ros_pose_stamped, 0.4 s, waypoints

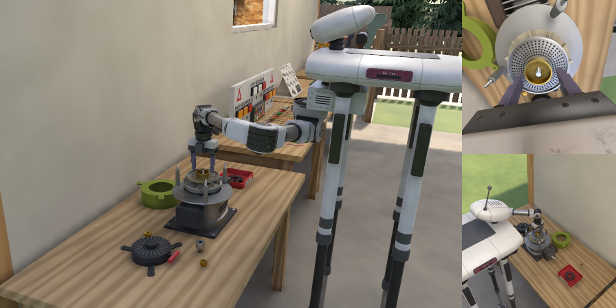R 622 139 233, 1 1 -100, -100 -1 -1, 68. Base. Camera -17 1576 850, 32 -89 -33, -94 -35 3
pose: {position: {x: 0.6220, y: 0.1387, z: 0.2330}, orientation: {x: -0.709, y: 0.705, z: -0.001, w: 0.004}}
gripper: {position: 0.0684}
base: {forward: 0.0000, left: 0.0000, turn_left: 0.000}

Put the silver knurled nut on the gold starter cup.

pose: {position: {x: 0.5884, y: 0.2187, z: 0.2790}, orientation: {x: -0.678, y: 0.735, z: 0.003, w: 0.006}}
gripper: {position: 0.0503}
base: {forward: 0.0000, left: 0.0004, turn_left: 0.000}
